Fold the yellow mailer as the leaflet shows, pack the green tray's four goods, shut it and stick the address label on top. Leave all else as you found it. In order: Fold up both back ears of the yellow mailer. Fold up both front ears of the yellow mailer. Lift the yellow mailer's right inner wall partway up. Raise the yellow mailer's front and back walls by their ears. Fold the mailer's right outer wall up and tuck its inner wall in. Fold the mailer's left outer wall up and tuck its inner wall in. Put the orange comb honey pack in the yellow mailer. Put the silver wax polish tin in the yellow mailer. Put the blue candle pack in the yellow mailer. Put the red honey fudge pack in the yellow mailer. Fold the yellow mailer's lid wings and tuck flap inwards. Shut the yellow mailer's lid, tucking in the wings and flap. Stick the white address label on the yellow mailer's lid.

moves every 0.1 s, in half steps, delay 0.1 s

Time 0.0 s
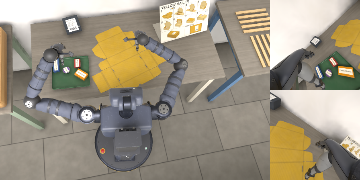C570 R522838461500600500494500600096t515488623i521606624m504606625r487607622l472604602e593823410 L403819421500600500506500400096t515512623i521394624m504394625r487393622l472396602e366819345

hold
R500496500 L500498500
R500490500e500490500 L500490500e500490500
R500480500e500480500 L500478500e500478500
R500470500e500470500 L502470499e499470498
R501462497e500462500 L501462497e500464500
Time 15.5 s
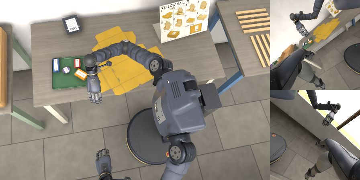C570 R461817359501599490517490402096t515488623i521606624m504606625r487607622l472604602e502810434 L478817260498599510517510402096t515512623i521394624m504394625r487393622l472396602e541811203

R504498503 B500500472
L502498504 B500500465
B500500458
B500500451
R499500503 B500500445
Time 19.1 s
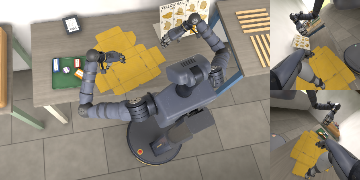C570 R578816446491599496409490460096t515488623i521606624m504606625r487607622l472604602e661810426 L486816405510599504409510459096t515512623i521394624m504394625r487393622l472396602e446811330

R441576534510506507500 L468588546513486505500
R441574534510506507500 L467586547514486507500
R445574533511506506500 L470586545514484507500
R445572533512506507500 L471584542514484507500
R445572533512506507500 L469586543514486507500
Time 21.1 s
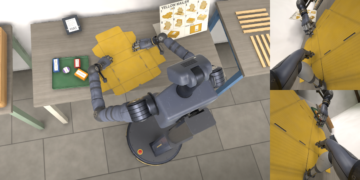C570 R533880473476594526406484470096t514486622i521606624m504606625r487607622l472604602e624833419 L466881436490594534426516435096t513514622i521394624m504394625r487393622l472396602e465833330

Rt502503501 Lt504498501
hold
R504514503t503504501 L498514501t505497501
R502510495t503504502 L505510497
R507506486497500504500 L517504494
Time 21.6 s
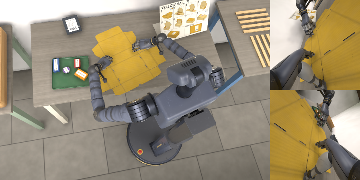C570 R533881473477594527405485471096t514486622i521606624m504606625r487607622l472604602e624834419 L466881435490594534426515435096t513513622i521394624m504394625r487393622l472396602e465833330

R521504484497502504500t504504502 L536502501501504497500t507496502
R541502488497504504500t507504502 L552502507501508497500t508495502
R551504491497506504500 L558502510501508497500t508495502
R554504497497508504500t507501501 L559502517500508496500t508493503
R551506496496508502500t507501501 L558502519500508496500
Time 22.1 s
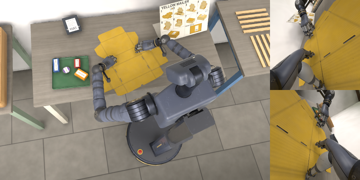C570 R540880470477594527405484473096t513489623i521606624m504606625r487607622l472604602e632835415 L475881436491594534423515438096t514516622i521394624m504394625r487393622l472396602e467835330

R550506494498506501500 L557502518501508497500t505490504
R550506494498506501500t507503501 L559502517501508497500t505488504
R550504494498508501500 L555498514501508497500t505486505
R548504495498508501500 L533468509498508496500t505485505
R544498495496506502500t505506503 L507436501493508494500t504486505
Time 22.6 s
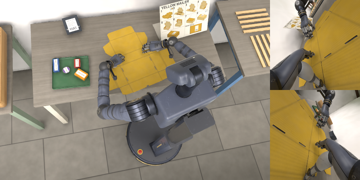C570 R553880469479594528403485480096t516485622i521606624m504606625r487607622l472604602e644835411 L489880440494594534418515444096t517517621i521394624m504394625r487393622l472396602e471837334

R533470500496502500500t507503501 L492428488487512495500t499497501
R521440503492496497500t505500500 L496436473480516494500t496506498
R518428496486490493500t498498499 L500440467475518494500t495507498
R520436482480484490500t494497499 L500442467472520493500t497506498
R522440476478480486500t495497499 L500442467472520493500
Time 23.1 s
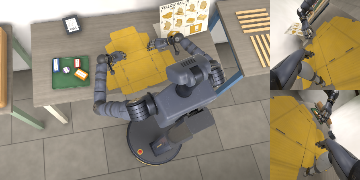C570 R562870468481596522403486479096t521491624i521606624m504606625r487607622l472604602e652830413 L490864435501598520413511453096t517509624i521394624m504394625r487393622l472396602e464830339

R524442476477480484500t497498499 L498446468473518495500
R524442476477480484500 L499466478483512497500
R522446476478482486500
R516466486485490492500
hold
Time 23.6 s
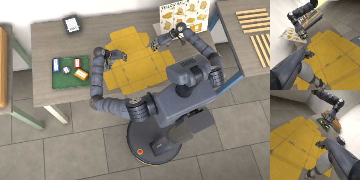C570 R568854461492600500407493464096t516488623i521606624m504606625r487607622l472604602e651822422 L490853428507600502407507463096t516512623i521394624m504394625r487393622l472396602e460824345

hold
hold
hold
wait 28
Li498500500m500512501r500507501l500501501
Li496500500m500543488r500533498l502518507
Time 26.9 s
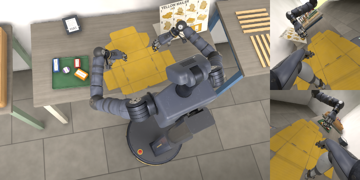C570 R569853460493600497407493463096t515488623i521606624m504606625r487607622l472604602e651821423 L490853428507600503407507463096t516512623i521394624m504394625r487393622l472396602e460824345

Li495500500m501558464r501561474l505549500
Lm502543455r502554453l507562474
Li498500500m502519466r499529452l504542454
Lm501504486r500507473l502515462
Lm500502493r501501489
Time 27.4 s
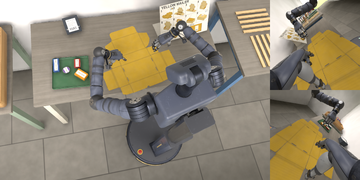C570 R569853460493600497407493463096t515488623i521606624m504606625r487607622l472604602e651821423 L490853428507600503407507463072t516512623i516395624m506456580r489460574l478462572e460824345

Lm500500495r501500495
Lr501500498l501500498
Rm500499500 Lm500500499r501500498l501500498
Ri499500500m500488501r500494501l500499500 Lr500500499
Ri497500500m500457488r500467498l502482507 Ll500500498
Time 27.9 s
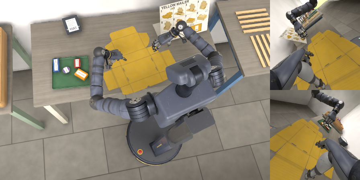C570 R569853460493600497407493463096t515488623i521606624m504605625r487607622l472604602e651821423 L490853428507600503407507463072t516512623i515394624m506456574r490460567l479461562e460824345

Ri495500499m501442464r502439474l505451500
Rm502457455r502446453l507438474
Rm502481466r504471452l505457454
Ri499503499r502495473l503486462
Rm500498493r500499491l501500481
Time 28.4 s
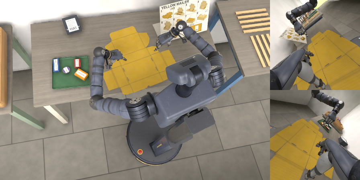C570 R569853460493600497407493463070t515488623i516602625m506544580r490541574l478538571e651821423 L490853428507600503407507463072t516512623i515394624m506456575r490460566l479461560e460824345

Rm500500495r500500495l501501493
Rm500500497
Rt499504501i499498500 Lt500495501i500501500
R498508505t499515502i499490502 L495508503t500485502i500509502
R496518511t500517497i500488501 L488518508t500484499i500512501
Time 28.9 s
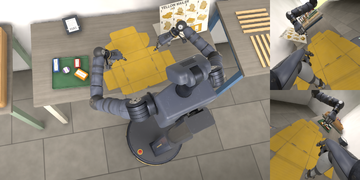C570 R569853461493600497407493463068t515490623i515603624m506543574r490540567l479539560e651821423 L490853428507600503407507463068t516509624i515396624m506456575r490460566l479461560e460824345

R494524516500498500500t500514494i500485495 L483524510t499487496i499515496
R495526518t500511487i500488491 L481526511t499490490i499512492
R495526518t501510486i501487483 L483526510500498500500t501489484i501514483
R495526518t501508497i500495497m500500499r500500499 L485524509t501490492i501507495
R497526517t500500499i500501498m500501500 L482524508t499502500i500499499
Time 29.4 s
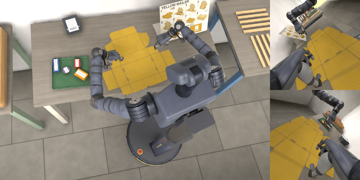C570 R568860465493600497408493462033t516514610i516580612m506543574r490540567l479539560e647822424 L485860431507600502408507462033t516486612i516421613m506456575r490460566l479461560e461824347

R496526515t499500499i499500499m500501500 L483526510t499499496i500501495
R494526516t500508496i501490495m500500498r500500498l500500498 L483526510t500495497i501507496m500500498r500500499l500499498
R495524518t501516495i503483494m500500497r500500497l500500497 L483524510t500501499i500499499m500500499l500500499
R494524516t500497500i500502499m500499500r500500499l501500500 L485524509t500499501i500501500
R495526513t500495498i499504498m500500502r500500502l500500502 L486526509t500493498i501507496m500500498r500499498l501500498
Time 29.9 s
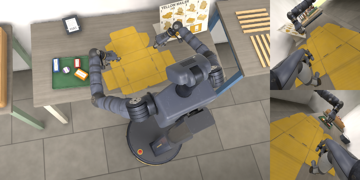C570 R566867470493600497408493462017t516525608i517569609m506544572r490540564l479539557e643823425 L480867434507600502408508462030t516484610i516422611m506456573r490460565l478461559e462824349

R494528511t500492499i499508499r500500502l500500502 L489528510501498502500t500500498i500500498m500500501r500500501l501500500
R494530511m500500501 L492530511t500498499i500502500m501500500r500499500l500499500
R495530509i500502499 L495530509t500504498i499496499m500500502r500500502l500500502
R494530507 L499530507r500500501l500500501
R494530505 L502530508i500497499
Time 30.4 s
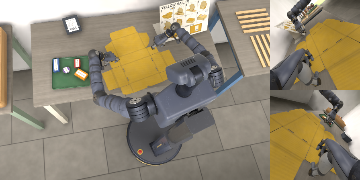C570 R565875473493600497408493462029t516516607i516578608m506544574r490540566l479539559e638824426 L478875436507600503408507461027t516482608i516424608m506456574r490460566l479461559e465825352

R494528505 L500532509
R495528503 L501530506
R498528501 L501528502
R500528500 L500526500
R500526500 L500526500
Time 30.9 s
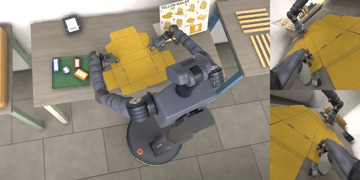C570 R564883474493600497408493462029t516516607i516578607m506544574r490540566l479539559e634826425 L478883438506600503408507461029t516484607i516422608m506456574r490460566l479461560e468826355

R500518500 L500518500
L499508498
R502506499500498500500
hold
R500506500500500500500
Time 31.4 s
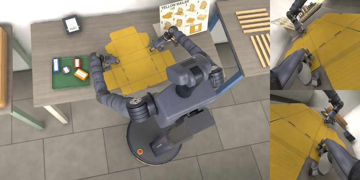C570 R564886474493600497408493461029t516517607i516578607m506544574r490540566l479539559e632826425 L478886438506600503408507461029t515483607i516422608m506456574r490460566l479461560e469826356

Rt500499500
Lt501501501
R500506500500500496500 L506502504
R500508500504500489500 L514502507
R500508500504500489500 L520504510t501501500
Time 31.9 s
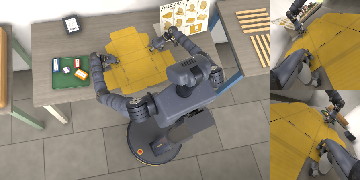C570 R564886474496600499408496462029t516516607i516578607m506544574r490540566l479539559e632826425 L479886438506600503408507461029t516484607i516422608m506456574r490460566l479461560e469826356

L522502510
R503506501 L519488509
Ri499501502 L514468507
Ri499502503 L517456508
Ri499503503 L522454510501500497500
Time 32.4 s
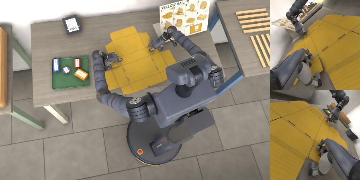C570 R564886474499600500408499461029t516516607i516575606m506544574r490540566l479539559e632826426 L483882440506600503408507461031t517486608i516422608m506456574r490460566l479461560e470826356

Ri499505503 L526456512502502495500t499498499
Ri499506503 L530458512503502492500i500502500
Ri499507503 L534466515502500490500t499496499i500502499m500500499
L536474516502500490500t499494500i500504499m500500497r500500498l500500498
Ri499508503 L539484517504500489500r500500497
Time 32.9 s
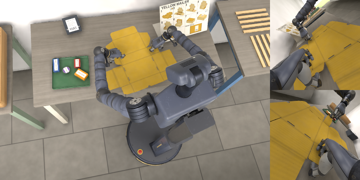C570 R564886474499600500408499461029t516516607i516575607m506544574r490540566l479539559e632826426 L489871443511599505409512461030t516485607i516424607m506456574r490460566l479461560e469826357

L542492518504500489500t500495499i501503500m500500497l501500498
Ri499507503 L542504520504502489500t500494499i501503500r500499498l501499498
L540516519504502489500t500493499i500505499m500500498r500499498
Ri499506503 L534526517503500488500t500495500i500505499m500500498r500499498l500499498
L529532515504500485500t500498500i500505499r500500498
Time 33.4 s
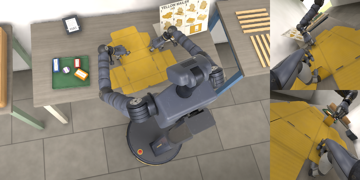C570 R564885474499600500408499462030t516516607i516578607m506544574r490540566l479539559e632826426 L500867447519598509410521463015t517473604i517430606m506456570r490459562l479460556e473827360

R498510501501500497500i498505503 L526530514505500482500t501497500i501505499m500500498r500500498l500500498
L524528513506500484500t500498500i500503500l500500499
R494510496500500500500 L523532511507500486500m501500500
R486508493497500504500 L518536511507500486500t500499501i500501501m500500501r500500501l500500501
R481508491496500506500 L513540509505500487500t500498500i500502500m500500502
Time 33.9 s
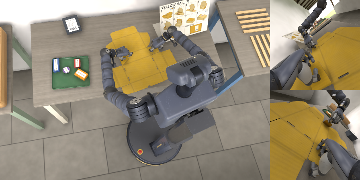C570 R563885473497600500408497461030t516516607i516578608m506544574r490540566l479539559e632826425 L507876450533593514414536464011t517472605i518435606m507456568r490459560l478460555e480830362

R480506490496500506500 L510542507504500489500t501497500i501503500
R482492489 L506528504504500494500t501496499i501504499
R485472492498500501500i499504501 L504512500t501495499i501504499m500500499
R481456491t500504499i500496499m500500499 Lt500494499i500504499r500500499
R473452490499500503500t500508498i501491497m500500497r500500497l500500498 Lt500493498i500504499m500500498l501500499
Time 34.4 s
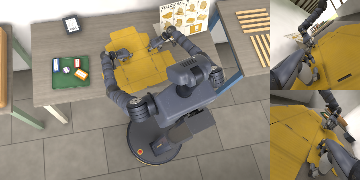C570 R560883472494600498408493461035t516513608i515583610m506544574r490540566l479539559e631827425 L509881452539591516416542465006t518469605i519439606m506456569r490459561l478460555e484830365

R467456487498500505500t500511497i502489497l501500497 Lt500500502i499497503m500500501r500500501l501500500
R464462484496500506500i501493498m500500497r500500497 Lt500503503i499496503m500501504r500502504l501502503
R461470483495500509500t500503499i500502500m500500499r500500499l501500500
R459478484493500510500t499500500i500501501m500500503r500500503l500500503 Lt501504502m500501503r500501503
R457490483493498510500t500502500i500498500m500500503r500500503l500500502 L500512500m500500502l500500501
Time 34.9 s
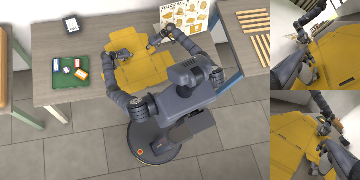C570 R553870469489599496408488462027t516517607i516574607m506544571r490540563l479539557e632826426 L510881452538591517416542465005t517468606i518438608m506457572r490461564l479462558e484830365

R457498483495498509500t500505499i501493498m500500499r500501500l500500499 Lr500499501
R457510483493500510500t500506499r500500497 Lm500499501l500499501
R460518486493500510500t500505500i501495499m500500497l500500498 Lm500499501
R465526487493500512500t500503501i501496500m500500497r500500497l500501498 Lt501503502
R468532488493500512500t500501501i501495500
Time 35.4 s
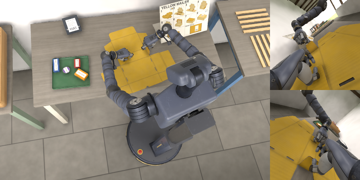C570 R542868465480598493410479462013t517527604i518567606m506544570r490540563l479539557e627827425 L509881452538591517416542466005t517467606i518437608m506457574r490460566l479461559e484830365

R471528489492500515500t500504499i500495499m500500498r500501498l500501498 Lt501504502
R474526492494500516500t500502500i500497500
R479532492494500516500t501502500i500498500l501500500 L501512497t500504501
R480536494493500514500i500498501m500500501r500500501
R485542496494500511500t500502500i500497500l500499501 L501514497t500504501
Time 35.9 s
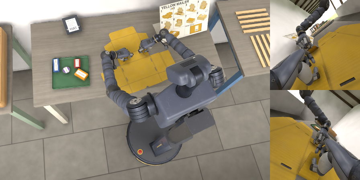C570 R535876462467593486414464464008t517529605i518561606m506544568r490541560l479540555e621831422 L509881452538591516416542465006t518468606i518437608m506457574r490460566l479461559e484830365

R487542495496500511500t500503500i500497500 L500512496
R492532497497500508500t500503500i501495498m500500499r499501499l500500499 L493490494496500502500t500504502
Rt500499502i499503501m500500501r499500500l501500500 L482458491495500509500
Rt499499503i499504502m500499504r500498504l501499503 L473432489494500511500
R496510497t499498503r500498504 L467428487493500514500t499499500
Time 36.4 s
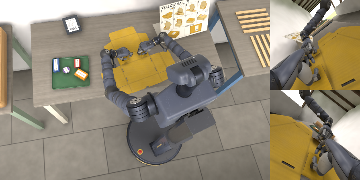C570 R533882461461591484416458465004t518533605i518560607m506543569r490541561l479540555e616833420 L507875451534593514414537465009t518471608i518437608m506457574r490460566l479461559e481831363

R504488503500500496500m500499503 L463432487493500514500t499497499e454478486
R514456507504500489500m500500502r500500502l500500502 L460436486493500514500t500499499i500498500
R523430511505500487500m500501502r500501501 L453456467493500514500t499508499i499490499
R531424510507498486500r500501501e542476524 L451480439494500511500t498513501i498485500
R536428512507498486500t500500499 L449498424496500511500t498511501i498488500
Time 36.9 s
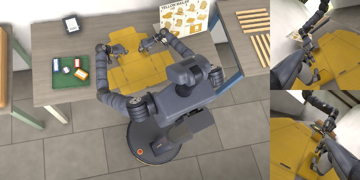C570 R536872463469594487413466464007t517531607i518563608m506543574r490540566l479539559e621831422 L495860444520598509410522462015t517474607i517431608m506457574r490460566l479461559e470826357

R541434516506500484500t500499499i500501500 L448506423496500511500t498507500i499494500
R557456509504500485500t500491500i499510499 L449512424495500509500t499503499
R579484494505500487500t497486501i498515500 L452520425494502507500t500501499
R591500486504500489500 L456528426496502506500
R592504484505500491500t499493500i499506500 L460534424496500506500t501500500
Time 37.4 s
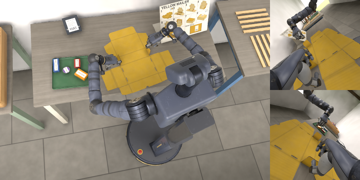C570 R553860464482598493409480462023t516520607i516574608m506543574r490540566l479539559e635826425 L481863423512599505408513462029t515484607i516422608m506457574r490460566l479461559e460826339

R588510481503500492500 L460538424496500506500
R586518480502500490500 L459540426498500505500
R586528480503500492500 L467552438497500504500
R583536479502500495500 L477566456497500504500
R582540477502500495500 L488552475
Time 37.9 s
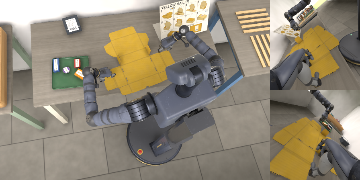C570 R575864460489599496408488462029t516516607i516577608m506543574r490540566l479539559e655824418 L471873405508600503408508462029t516484607i516422608m506457574r490460566l479461559e456826320

R580542478501498493500 L496522491
R566552480
R549564486501500497500
R529552491
hold
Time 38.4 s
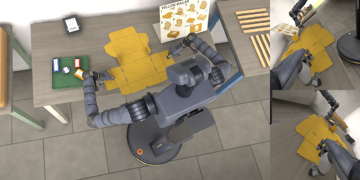C570 R595879454493600497408492462029t516516607i516577608m506543574r490540566l479539559e667823408 L470880402507600503408507462029t516484607i516422608m506457574r490460566l479461559e457827318

hold
hold
R496512497 L496512500
R494524496 L493524499
R492528497 L491528500
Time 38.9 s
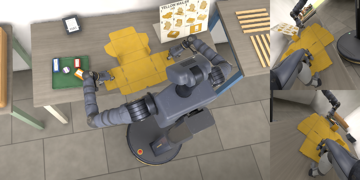C570 R595882453493600497408493462029t516516607i516577608m506543574r490540566l479539559e667824407 L469882401507600502408507462029t516484607i516422608m506457574r490460566l479461559e457827318

R489524496 L493526499
R486516493 L504516503
R483506492 L514504507
R480504490 L521502508500502500500
R478502490 L522500510
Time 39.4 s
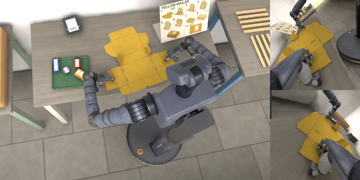C570 R592886452493600498408493462029t515516607i516577608m506543574r490540566l479539559e665826407 L470886402506600503408507462029t516484607i516422608m506457574r490460566l479461559e459828320

R481486491t501500500 L519486509t500501500
R477470489 L524468509
R473462489t500504498 L527460511t499497498
R466460485499500503500t498506497 L535460513t498494497
R464462484498500505500t498509496 L537464513504500494500t498491496
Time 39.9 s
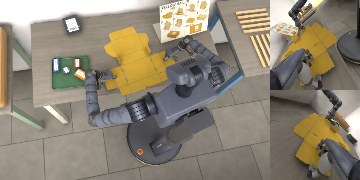C570 R588880451494600498408494462036t518509610i516577608m506543574r490540566l479539559e665826407 L474879404505600502408505462037t517491610i516422608m506457574r490460566l479461559e458828320

R462468480495500509500t497512495 L540468514504500489500t497489495
R458476480493500512500t496513494 L543476515503502488500t497487494
R455484479493498512500t496515493 L546484518503502488500t497486494
R452494478493498512500t497513493 L549496519502502486500t498488495
R454504482492498511500 L545506521502502486500t498493496
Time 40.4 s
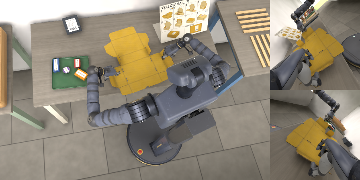C570 R581869447489599497408488462026t515520605i516577608m506543574r490540566l479539559e664825409 L481869406510599506408511462026t515480605i516422608m506457574r490460566l479461559e458827321

R460500490493500510500t499501498 L540512519503502488500t499499499
R473494490t500499499 L530512512
R522498496503500496500t500498500 L487512482496500502500t499505502
R571500500505500487500t500497500 L447512448494500511500t500508503
R583494474504500489500t500495501 L454500420496500511500t501507502
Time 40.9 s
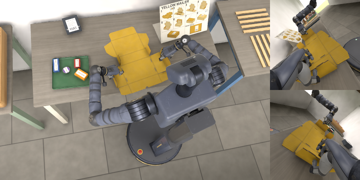C570 R579870445487599495408486463022t515523604i516577608m506543574r490540566l479539560e663827408 L484870406513599505408514462022t514476604i516422608m506456574r490460566l479461559e460829321

R567490440502500495500t501494501 L493492409t501508502
R533502414502500495500t501494501 L539500418497500504500t501505502
R494520408502500495500t501495501 L571518440495500504500t501503501
R466550428t500497501 L576548473497500504500
R454566453 L565568498
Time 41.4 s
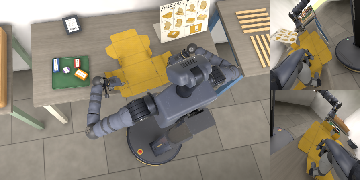C570 R588872427493600497408492462029t516517607i516577608m506543574r490540566l479539560e678819398 L490872386507600503408507462030t516484607i516422608m506456574r490460566l479461559e457823302

R467546478 L538548506
R490516493 L512516503
R502502499502500499500
R502500499
hold
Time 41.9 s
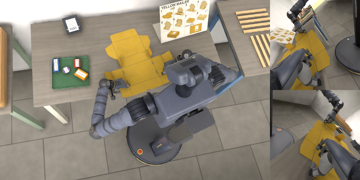C570 R583880422493600497408493462029t516516607i516577608m506543574r490540566l479539560e674825395 L497880387506600503408507462030t516484607i516422608m506456574r490460566l479461559e461828302

R500502500 L499502498
R501508493501500497500 L501508493
R504516485502500495500 L503514488500502500500
R506518480502502495500 L504518485
R506520480502502495500 L505518487500502500500
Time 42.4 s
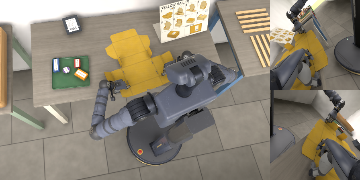C570 R584883420496600498407496463029t516516607i516577608m506543574r490540566l479539560e674825394 L498882385507600502407507463030t516484607i516422608m506456574r490460566l479461559e462828301

R506520480502502495500 L505518487
R505518482502500495500 L505518487500502500500
R503512488 L510510493
Ri500501501 L517504503
L522500510
